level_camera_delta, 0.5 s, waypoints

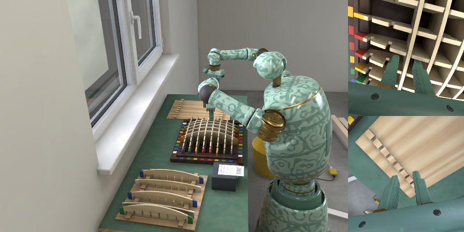R 217 820 1999, 0 100 -1, -80 0 60, 25. L 164 898 1711, 1 100 -1, -19 -1 -98, 25. Base. Camera 1001, -3 45 89, 100 6 0

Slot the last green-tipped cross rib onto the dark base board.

R500500500500500500500 L472431437500500500500 B500500500
